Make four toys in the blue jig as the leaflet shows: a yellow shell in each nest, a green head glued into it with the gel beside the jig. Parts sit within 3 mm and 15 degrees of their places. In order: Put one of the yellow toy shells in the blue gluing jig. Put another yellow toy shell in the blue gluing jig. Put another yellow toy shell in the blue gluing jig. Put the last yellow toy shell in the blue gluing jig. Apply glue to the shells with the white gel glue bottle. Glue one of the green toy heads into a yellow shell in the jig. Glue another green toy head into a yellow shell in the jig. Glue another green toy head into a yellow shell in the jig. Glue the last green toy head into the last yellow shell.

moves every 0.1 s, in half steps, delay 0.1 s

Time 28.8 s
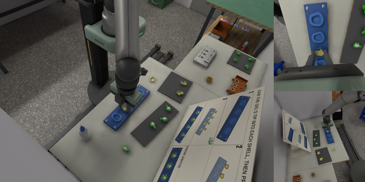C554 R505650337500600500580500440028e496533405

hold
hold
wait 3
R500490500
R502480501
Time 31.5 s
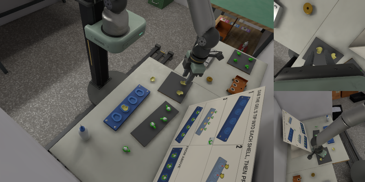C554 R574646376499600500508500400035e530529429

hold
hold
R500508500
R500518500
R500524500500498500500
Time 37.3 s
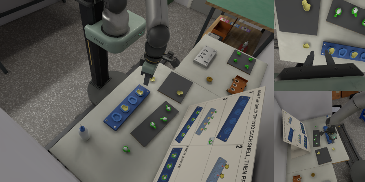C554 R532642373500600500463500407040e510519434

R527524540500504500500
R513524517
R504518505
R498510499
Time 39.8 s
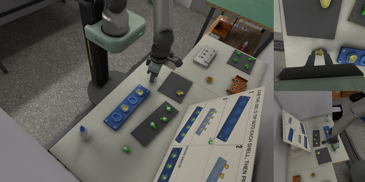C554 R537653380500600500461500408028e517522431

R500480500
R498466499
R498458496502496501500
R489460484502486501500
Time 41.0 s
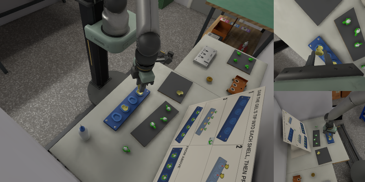C554 R517642353500600500544500410028e503524418

R478526468498434499500
R489524487498452499500
R498516496500470500500
R502508501500484500500
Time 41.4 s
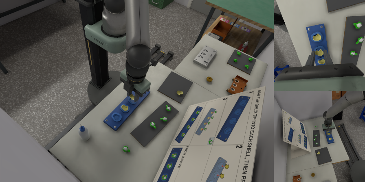C554 R512647347500600500578500437028e500527413

hold
hold
R500500500
hold
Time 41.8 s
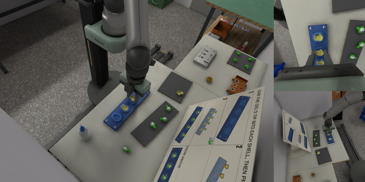C554 R512647347500600500580500441028e499527412

R500504500
R500508500
R500510500
R500510500
R500510500
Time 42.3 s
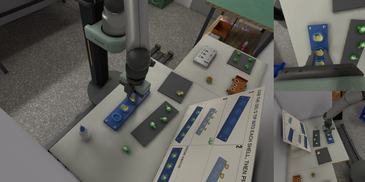C554 R512649347500600500580500441028e500528411

R500508500500500500513
hold
hold
hold
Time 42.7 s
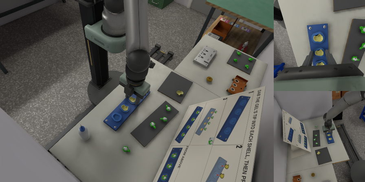C554 R512650347500600500580500441041e500529411

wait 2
R500492500
R502480501
R508468502500502500500
R520462505500504500494
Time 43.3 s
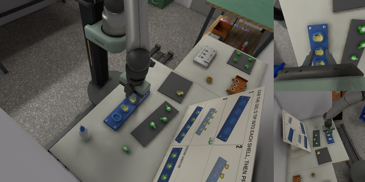C554 R513647347500600500580500440041e499527413

R547470512500512500500
R573482519500518500500
R592492521500524500500
R602498525500526500500
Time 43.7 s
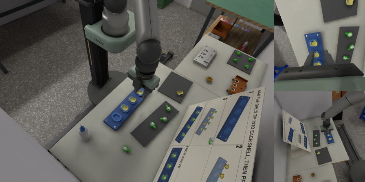C554 R525642350500600500573500432035e505526417

R607502528500526500500e557508514
R608502531500528500500
R607500528500528500500
R599502526500526500500
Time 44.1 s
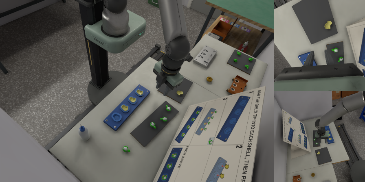C554 R549642357500600500557500418035e518528420

R584508521500524500500
R562516517500524500500
R534518509500518500500
R512516503501512498500
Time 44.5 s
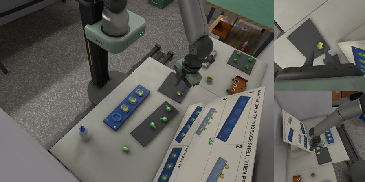C554 R566644361499600500541500409035e526531421

hold
R500504500
hold
hold
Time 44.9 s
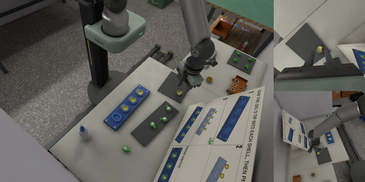C554 R566646361500600500538500407035e526532420

R498508499500502500500
R500516500
R500522500500502500500
R500524500500502500500
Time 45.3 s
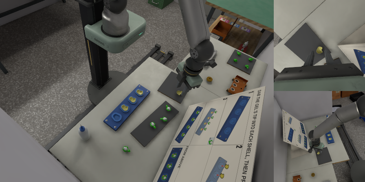C554 R566648361500600500537500407035e527533419

R500518500500502500500
R500510500
hold
R500502500
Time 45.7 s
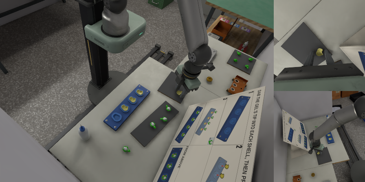C554 R566652361500600500536500407035e528534418

R500500500500500500484
hold
hold
hold
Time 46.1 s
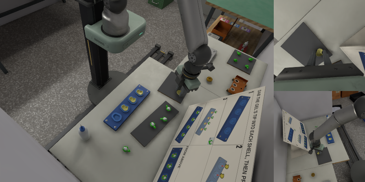C554 R566652361500600500536500407022e528534418

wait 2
R500492500
R500480500
R498466499500504500500
R492458498500512500500
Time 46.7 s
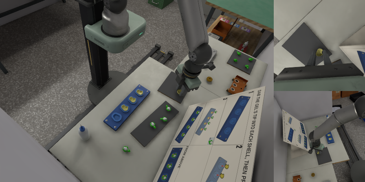C554 R566649361500600500535500406022e527532420

R478464489499530502500
R462476481500550500500
R448488473500572500500
R437498469500586500500
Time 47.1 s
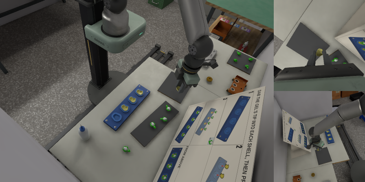C554 R560642358500600500506500400022e524530422

R437502466500592500500
R435500465500592500500
R435500468500592500500e508508495
R435500468502592501500
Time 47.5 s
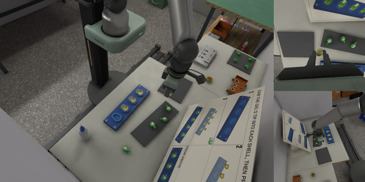C554 R545642350500600500439500420022e524531421

R437500469500590500500
R437500466499588502500
R435500468500590500500
R437500466500592500500
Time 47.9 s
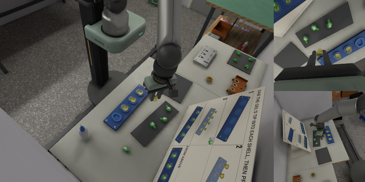C554 R531642343500600500402500478022e525533418

R434500466500592500500
R435502468500592500500
R435500465499592502500
R435500465499592502500e512528472
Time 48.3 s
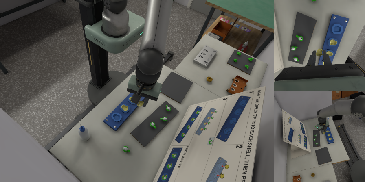C554 R517642336500600500412500548022e526538412

R435500468500592500500e510530469
R437500469500592500500e505532468
R445506471498590499500e505532468
R457512478498586499500
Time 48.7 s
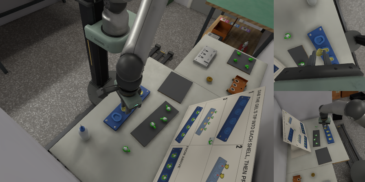C554 R502642328500600500466500594022e528545405

R473518486499584502500
R488522493500580500500
R498520499500560500500
R499514502500538500500
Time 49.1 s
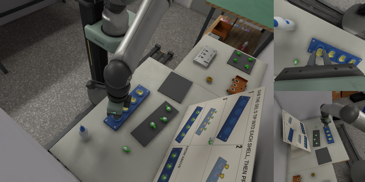C554 R497646326500600500526500596022e531551401

R500508500500518500500
hold
hold
R500498500500500500500
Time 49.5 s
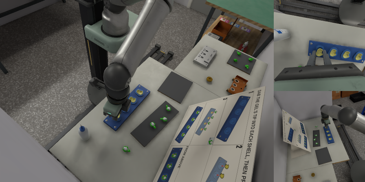C554 R497647326500600500538500593022e532552401

hold
R500500500
R500504500
R500508500
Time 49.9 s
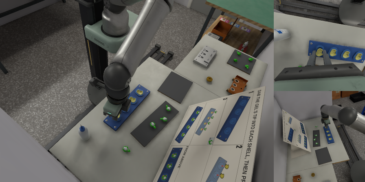C554 R497648326500600500538500593022e532552401

R502512501
R502512501
R500510500
R500506500500502500513
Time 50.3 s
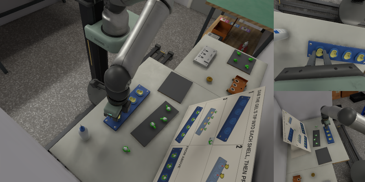C554 R498650326500600500538500593022e532553400

hold
R500500500
hold
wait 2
R500492500
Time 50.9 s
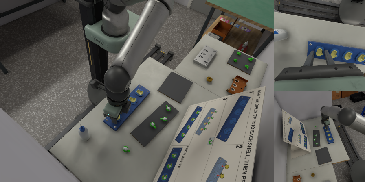C554 R498650326500600500539500592035e532553400

R500482500
R499470502498500499500
R496462500498500496522
R488466497491502488500
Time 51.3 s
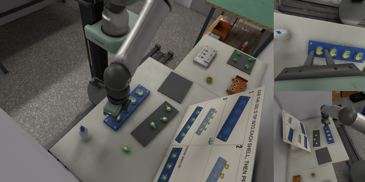C554 R497645326501600499539501592035e531550402

R480474495486506477500e460464508
R473484495479508469500e444460503
R468494495475508461500e426460499
R465496495474508458500
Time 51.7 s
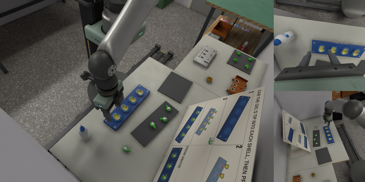C554 R493641325520597486543504590057e519541403

R465494495474508458500
R464492494474508458500
R464492494476508459500
R465492495477506458500
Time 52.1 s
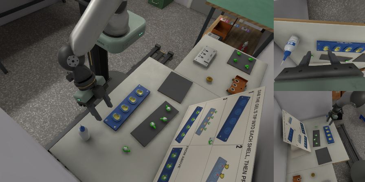C554 R485639324547581466551507586057e501537400

R463490496475506457500
R460490497476506455500
R462490498478504456500
R461490495478504459500e432542465
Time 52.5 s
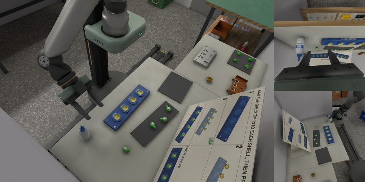C554 R476637323568554450557505582057e483543394

R460490492480504460500e437546466
R465502481486502470500
R468512468490502482500
R475520461496502491500
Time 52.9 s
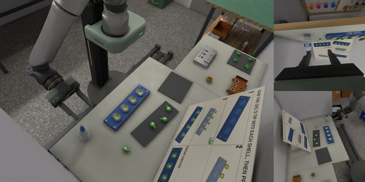C554 R468636320577529443559501580057e471553387

R478522459
R485518467500500500500
R492512479
R496506491
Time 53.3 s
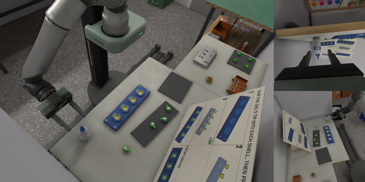C554 R464640312578526443560500580057e468560383

hold
hold
hold
R507502493
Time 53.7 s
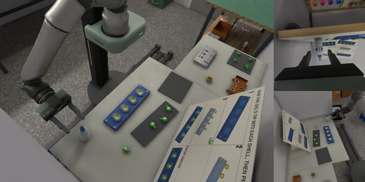C554 R463641311577526442560500580057e468560383

R517506487
R529512480
R535516474
R532516475
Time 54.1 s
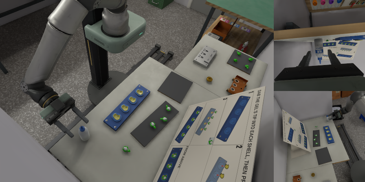C554 R469643307577526442560500580057e470562382

R526512481
R517506487
R509502494e510506495
hold
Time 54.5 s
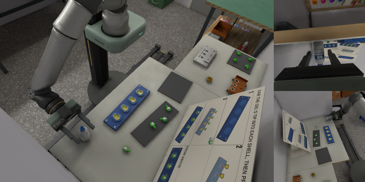C554 R473645304577526442560500580057e472563380

hold
R500502500
R500502500500500500469
R500500500
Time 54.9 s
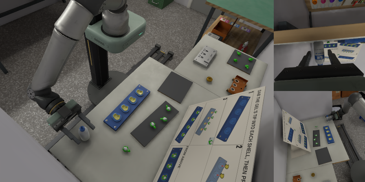C554 R473645304577526442560500580043e473564380

hold
hold
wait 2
R500490500
R502480501
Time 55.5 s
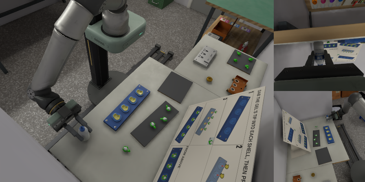C554 R473644304577526442560500580029e473563380

R505466503495498504500
R512456507487494511500
R530462521471488524500
R546474533456480541500
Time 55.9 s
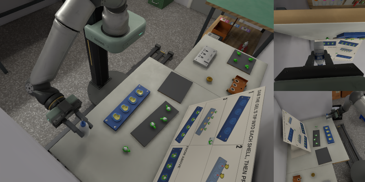C554 R476636306577527443555516582029e476556384

R558482540443474552500e556456527
R563486546434472558500e561456530
R565490547433470560500e559456534
R565490547436468559500e555460533
